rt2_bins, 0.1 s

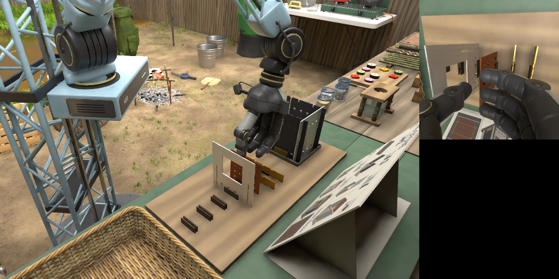R 553 -189 136, -20 -23 -95, 62 73 -30, 12, tips 0 -40 176, 30 -5 167, 0 -5 167, -30 -5 167. Camera 493 -876 610, -6 83 -55, 100 8 1

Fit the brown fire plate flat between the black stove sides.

0 128 128 128 128 128 128 239 128 128 128 128 128 128 128 128 128 128 128 128
